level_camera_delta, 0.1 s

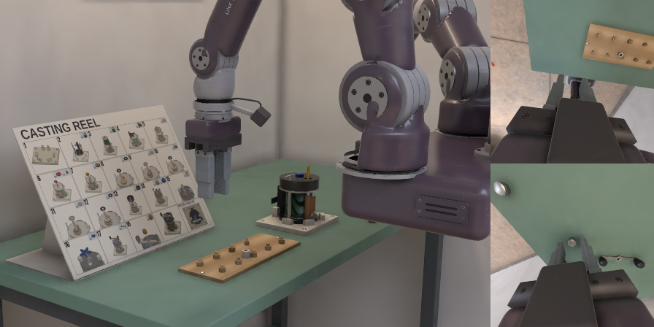R 324 458 1828, 0 100 -1, -65 0 76, 32. L -50 315 1256, 0 100 -1, 59 0 81, 32. Base. Camera 1348, 0 21 98, 100 -1 0

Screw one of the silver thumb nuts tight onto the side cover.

R500501500500498500500 L500500500 B500500500
